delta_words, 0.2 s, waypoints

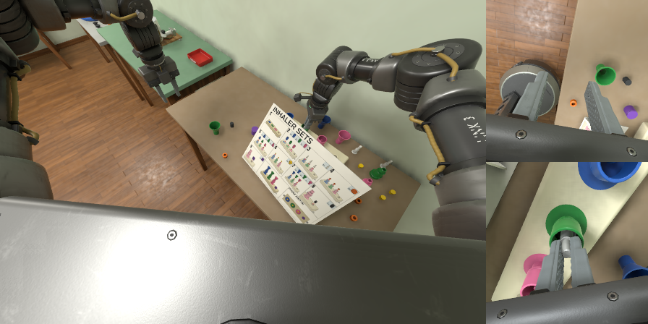R 297 579 507, 0 100 0, 9 0 100, 10. L -278 430 522, 0 100 0, 77 0 64, 45. Camera 1542, 0 88 47, 100 0 0

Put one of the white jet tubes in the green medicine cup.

R down 2 tipaway 0 close 3 L right 0 tipaway 0
